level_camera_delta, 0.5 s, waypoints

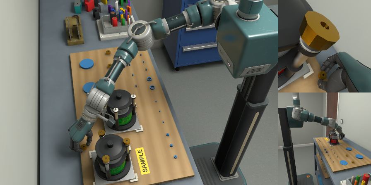R -227 1053 687, -1 100 1, -74 0 -67, 24, tips 15 28 124, 24 67 125, 6 66 125, -10 40 66, -22 39 60. Base. Camera 1088, 0 73 68, 100 0 0

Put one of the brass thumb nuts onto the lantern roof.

R500500500500500500481t500506498i500496499m500496499r500500499l501500500
